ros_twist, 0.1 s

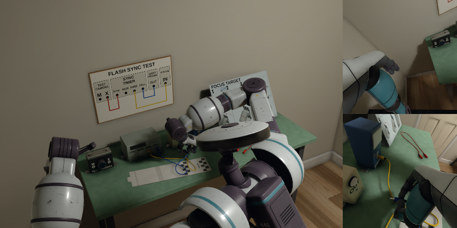R 641 -289 36, 32 1 -95, -48 -86 -16, 0, tips 25 43 133, 27 68 136, 9 56 77. L 591 424 325, 0 0 -100, -100 0 0, 119, tips 22 14 152, 30 -130 154, 6 -130 154. Base. Camera -387 816 1162, 62 -61 -50, -72 -69 -6

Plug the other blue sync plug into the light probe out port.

right_twist: {linear: {x: 0.030, y: -0.008, z: -0.003}, angular: {x: -0.04, y: -0.08, z: 0.00}}
right_gripper: {position: 0.000}
right_thumb: {thumb_x: 0.000, thumb_y: 0.000, thumb_z: 0.000}
right_index: {index_x: 0.000, index_y: 0.000, index_z: 0.000}
right_middle: {middle_x: 0.000, middle_y: 0.000, middle_z: 0.000}
left_twist: {linear: {x: 0.000, y: 0.000, z: 0.000}, angular: {x: 0.00, y: 0.00, z: 0.00}}
left_gripper: {position: 0.119}
left_thumb: {thumb_x: 0.000, thumb_y: 0.000, thumb_z: 0.000}
left_index: {index_x: 0.000, index_y: 0.000, index_z: 0.000}
left_middle: {middle_x: 0.000, middle_y: 0.000, middle_z: 0.000}
cmd_vel: {linear: {x: 0.000, y: 0.000}, angular: {z: 0.00}}
